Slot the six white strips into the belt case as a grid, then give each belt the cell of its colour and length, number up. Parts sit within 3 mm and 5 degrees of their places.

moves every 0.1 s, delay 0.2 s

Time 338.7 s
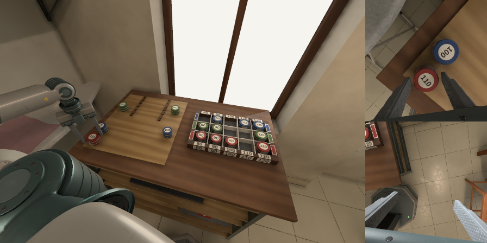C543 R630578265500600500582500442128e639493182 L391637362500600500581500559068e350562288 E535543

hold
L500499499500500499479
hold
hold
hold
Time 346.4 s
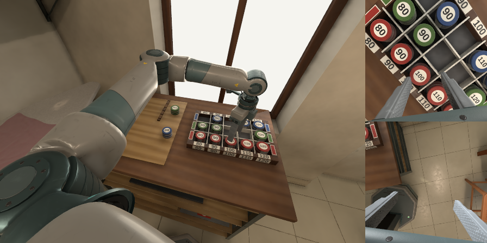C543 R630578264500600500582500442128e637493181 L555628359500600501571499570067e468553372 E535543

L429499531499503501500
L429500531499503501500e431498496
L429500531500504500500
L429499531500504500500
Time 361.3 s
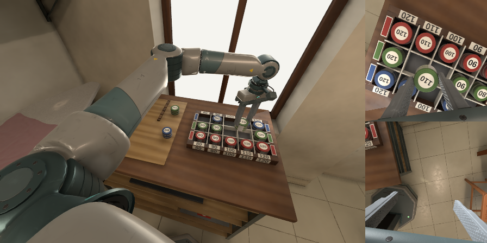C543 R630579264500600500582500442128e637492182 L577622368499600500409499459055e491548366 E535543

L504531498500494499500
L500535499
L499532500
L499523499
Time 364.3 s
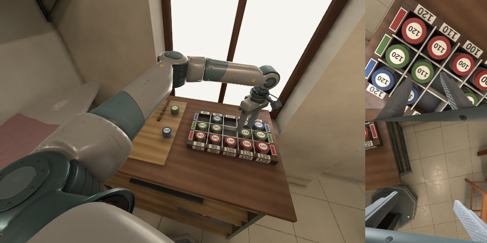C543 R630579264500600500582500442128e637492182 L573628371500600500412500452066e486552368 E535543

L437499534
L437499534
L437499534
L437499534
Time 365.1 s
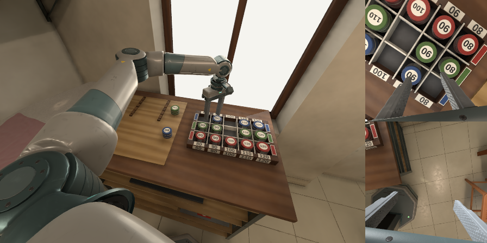C543 R630578264500600500582500442128e637493181 L535628392500600500412500452066e450552373 E535543

L437499534e455500494
L437499534e458499493
L437499534e460500492
L437499533e464502492
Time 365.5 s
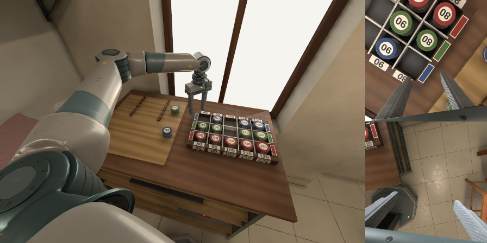C543 R630579264500600500582500442128e638492181 L516628404500600500412500452066e435553371 E535543

L442500531e469502492
L450502526e476501493
L464502519
L479501511
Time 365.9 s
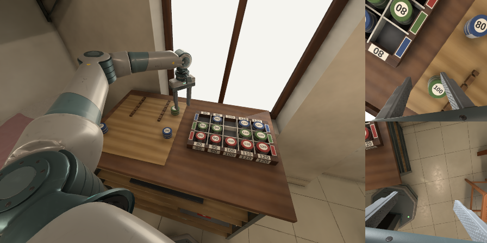C543 R630579264500600500582500442128e638493181 L496629414500600499412500452066e424553368 E535543

hold
hold
hold
hold
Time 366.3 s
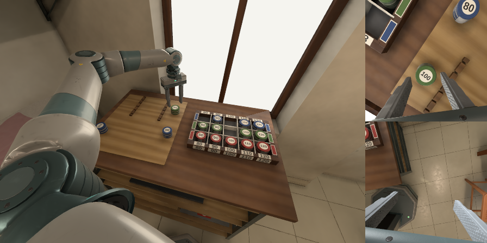C543 R630578264500600500582500442128e638492181 L490628418500600500412500452066e422552368 E535543

hold
hold
hold
L501499498
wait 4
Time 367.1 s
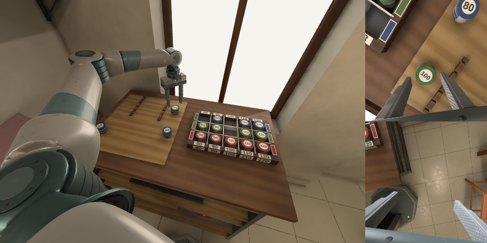C543 R630578264500600500582500442128e638492181 L490628418500600500412500452066e422552368 E535543

L500506499
L500513499
L500520499
L500520499
L500517499
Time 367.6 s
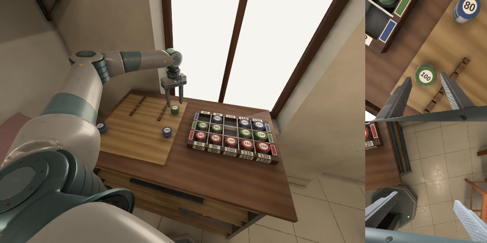C543 R630578264500600500582500442128e638492181 L490631418500600500412499452066e422554368 E535543

L500511499
hold
hold
hold
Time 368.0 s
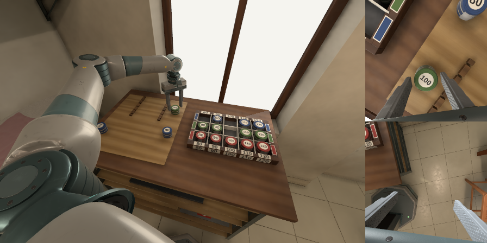C543 R630578264500600500582500442128e638492181 L490636418500600500412499452066e422556368 E535543

L499499499500499499480
hold
hold
hold
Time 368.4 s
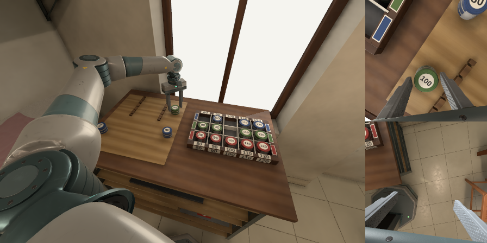C543 R630578264500600500582500442128e638492181 L490637418500600500412500452053e422556368 E535543

L500498499
L500491499500500500490
L500482499
L500470499
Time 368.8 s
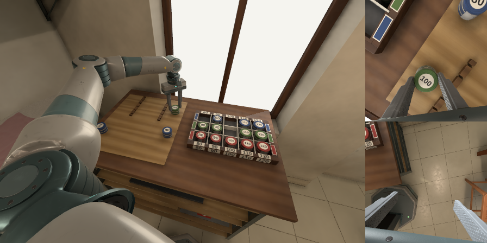C543 R630578264500600500582500442128e638492181 L490636418500600500413500451053e422556368 E535543

L500464499
L500470499
L500482499
hold
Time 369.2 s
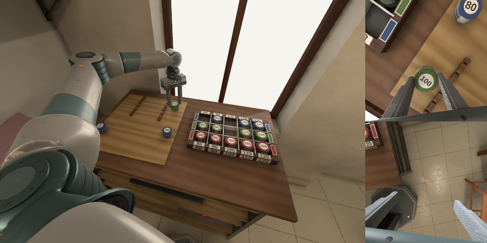C543 R630578264500600500582500442128e638492181 L490627418501600500413500451053e421553367 E535543

L500497499
hold
hold
L507491494501509500500
L515484489501518500500
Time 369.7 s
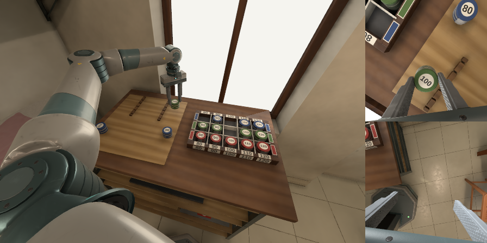C543 R630578264500600500582500442128e638492181 L490626418501600499413500451053e421552367 E535543

L526481482501530500500
L532484478500537501500
L537489475500542501500
L538494475500544500500e526495507
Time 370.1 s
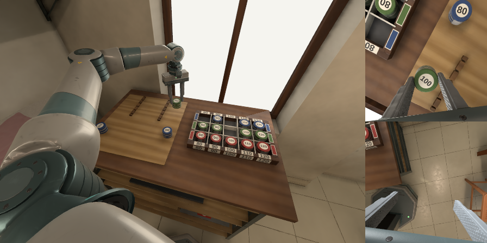C543 R630578264500600500582500442128e638492181 L495622415500600500405500470053e424550368 E535543

L538497475500545500500
L538498474500545499500
L538498474500545499500
L538499474500545500500
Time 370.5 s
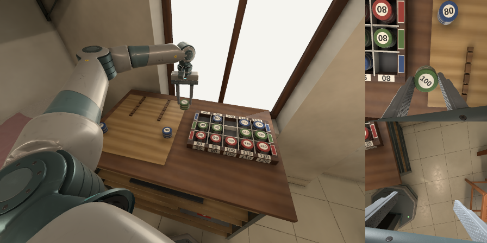C543 R630578264500600500582500442128e638492181 L507620407500600500402500518053e431549370 E535543

L538499475500545500500
L538499475500545500500
L538499475500544500500
L537499474500544500500e532498503
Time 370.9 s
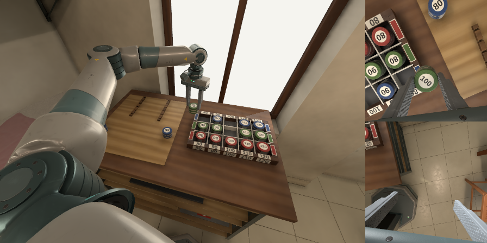C543 R630578264500600500582500442128e638492181 L519620400500600500422500563053e440550372 E535543

L537499474500545500500
L538498474500545499500
L538498475500545499500
L538498475500545499500
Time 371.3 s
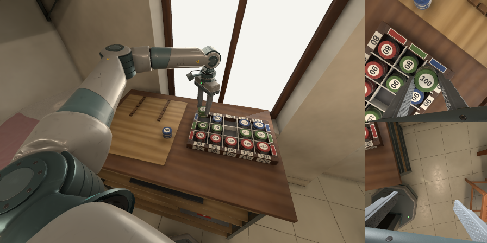C543 R630578264500600500582500442128e637492181 L531620392500600500461499592053e449549372 E535543

L537499475500545500500
L538499474500545500500
L538499474500545500500
L538499475500545500500
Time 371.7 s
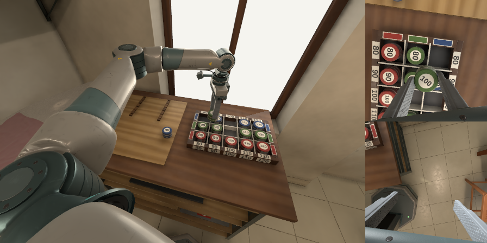C543 R630578264500600500582500442128e637492181 L545620383500600500516500599053e460549372 E535543

L537499475500545500500
L535500476500544500500e539499494
L529504480500539500500
L520509486500532499500
